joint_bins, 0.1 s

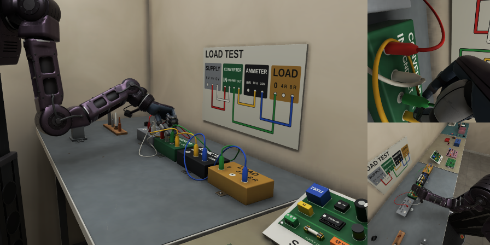R joints -9 1 52 117 -28 -72 -15, 180 -527 84, -53 -42 -74, 64 -77 -2, 7, tips 13 25 105, 13 53 105, 6 36 61, -8 34 54, -18 34 47. Torso joints 791. Base. Camera -820 -587 337, 98 2 -21, 2 -100 0

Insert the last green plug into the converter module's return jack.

127 130 135 131 146 123 126 21 128 128 128 128 128 128 128 128 128 128 128 129 128 128 129 128 128 128 128
